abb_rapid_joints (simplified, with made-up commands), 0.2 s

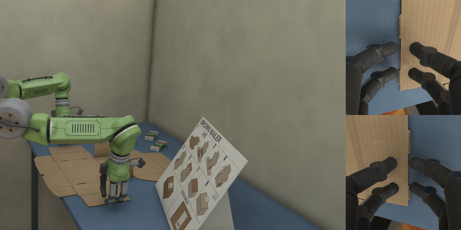R joints 20 4 52 36 58 -121 113, 533 -284 29, 0 30 -95, 0 -95 -30, 13, tips 18 -15 147, 18 14 147, -18 15 147, -18 -14 147. L joints 20 6 46 42 60 -124 115, 534 284 28, 0 -30 -95, 0 -95 30, 13, tips 18 14 146, 18 -14 147, -18 -15 147, -18 15 146. Torso joints 719. Base. Camera 90 -1362 603, 50 83 -25, 87 -49 9
T_ROB_R: MoveAbsJ [19.8,4.1,52.2,35.8,58.1,-120.8,113.0], v10, fine, tool0;
T_ROB_R: g_MoveTo 12.7;
T_ROB_R: Set_thumb [18.4,-14.5,147.0];
T_ROB_R: Set_index [18.4,14.2,146.7];
T_ROB_R: Set_middle [-18.4,15.2,146.8];
T_ROB_R: Set_ring [-18.4,-14.2,146.7];
T_ROB_L: MoveAbsJ [19.7,6.3,45.9,42.0,60.1,-124.1,115.5], v10, fine, tool0;
T_ROB_L: g_MoveTo 12.7;
T_ROB_L: Set_thumb [18.4,14.4,146.5];
T_ROB_L: Set_index [18.4,-14.3,146.7];
T_ROB_L: Set_middle [-18.4,-15.0,147.1];
T_ROB_L: Set_ring [-18.4,14.7,146.4];
Set_torso [718.8];
Set_base [0.0,0.0,0.0];

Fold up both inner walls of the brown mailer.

T_ROB_R: MoveAbsJ [18.9,3.4,51.3,36.5,56.3,-118.8,112.4], v80, fine, tool0;
T_ROB_R: g_MoveTo 12.3;
T_ROB_R: Set_thumb [18.4,-14.6,147.0];
T_ROB_R: Set_index [18.4,14.1,146.8];
T_ROB_R: Set_middle [-18.4,14.9,146.7];
T_ROB_R: Set_ring [-18.4,-14.9,146.9];
T_ROB_L: MoveAbsJ [19.0,5.5,44.7,42.8,58.1,-121.6,114.2], v80, fine, tool0;
T_ROB_L: g_MoveTo 12.6;
T_ROB_L: Set_thumb [18.4,14.5,146.9];
T_ROB_L: Set_index [18.4,-14.2,146.8];
T_ROB_L: Set_middle [-18.4,-15.0,147.0];
T_ROB_L: Set_ring [-18.4,14.4,147.1];
Set_base [-0.1,0.2,0.0];
